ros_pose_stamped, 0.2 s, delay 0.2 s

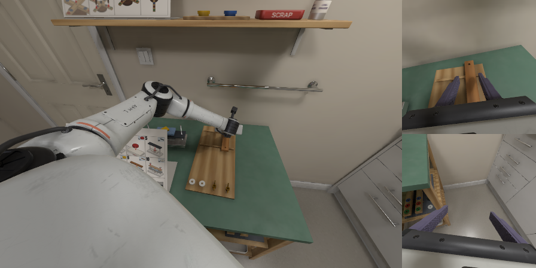R 395 -357 789, 70 12 -71, 17 -99 0, 128. L 687 351 860, 63 39 -68, 52 -86 -1, 58. Base. Head 42 42. Camera 132 56 1377, 55 50 -67, 67 -74 0
right_pose: {position: {x: 0.3952, y: -0.3568, z: 0.7895}, orientation: {x: -0.921, y: -0.080, z: -0.381, w: 0.032}}
right_gripper: {position: 0.1280}
left_pose: {position: {x: 0.6874, y: 0.3507, z: 0.8605}, orientation: {x: -0.882, y: -0.244, z: -0.387, w: 0.111}}
left_gripper: {position: 0.0577}
base: {forward: 0.0000, left: 0.0000, turn_left: 0.000}
head: {pan: 0.734, tilt: 0.733}

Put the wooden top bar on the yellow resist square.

right_pose: {position: {x: 0.3952, y: -0.3567, z: 0.7895}, orientation: {x: -0.921, y: -0.080, z: -0.381, w: 0.032}}
left_pose: {position: {x: 0.6880, y: 0.3459, z: 0.8554}, orientation: {x: -0.882, y: -0.243, z: -0.389, w: 0.106}}
base: {forward: -0.0001, left: 0.0001, turn_left: 0.000}
head: {pan: 0.732, tilt: 0.733}
